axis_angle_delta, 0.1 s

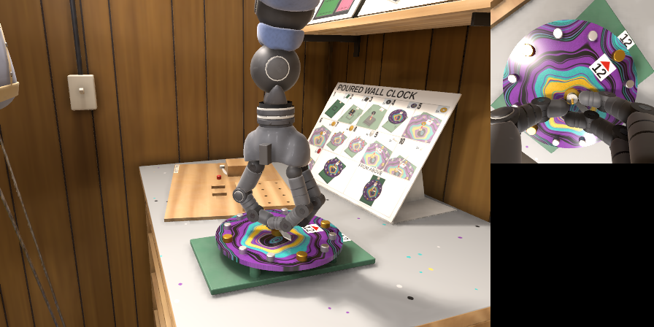R 616 -246 58, 3 -2 -100, 71 -71 3, 3, tips 0 -17 158, 15 18 161, -15 0 155. Camera 385 -804 337, 29 92 -27, 95 -30 0

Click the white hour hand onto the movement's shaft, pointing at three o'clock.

position: 0.0 0.1 0.7; rotation: -0.59 0.80 0.13 0.1; gripper: 2.1; thumb: 0.0 -0.6 0.0; index: 0.0 0.6 -0.1; middle: 0.0 1.9 0.3
